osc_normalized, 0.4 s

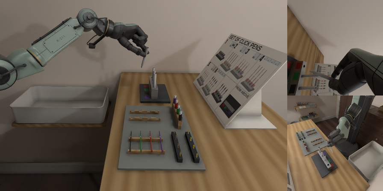R 735 263 1017, 69 -36 -63, 63 73 27, 0, tips 21 43 148, 22 68 151, 8 53 82, -13 49 73. Camera 544 -578 1225, 20 88 -43, 98 -21 3

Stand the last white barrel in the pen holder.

[0.149, 0.220, -0.070, -0.362, -0.167, 0.211, 1.00, 0.000, 0.000, 0.000, 0.000, 0.000, 0.000, 0.000, 0.000, 0.000, 0.000, 0.000, 0.000]
